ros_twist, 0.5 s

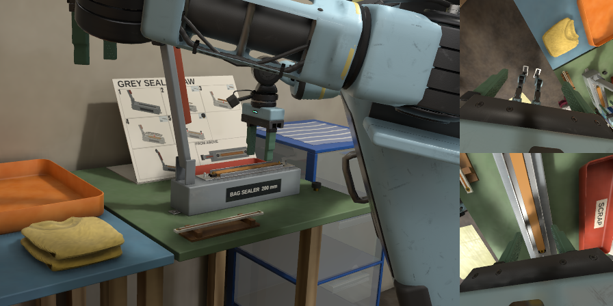R 276 -527 115, 2 1 -100, 70 -71 1, 59. L 495 20 380, 0 0 -100, 0 -100 0, 110. Base. Camera 177 868 441, 12 -97 -23, -99 -13 4

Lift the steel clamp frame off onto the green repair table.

right_twist: {linear: {x: 0.024, y: 0.031, z: -0.052}, angular: {x: 0.00, y: 0.02, z: 0.02}}
right_gripper: {position: 0.059}
left_twist: {linear: {x: 0.000, y: 0.000, z: 0.000}, angular: {x: 0.00, y: 0.00, z: 0.00}}
left_gripper: {position: 0.110}
cmd_vel: {linear: {x: 0.000, y: 0.000}, angular: {z: 0.000}}
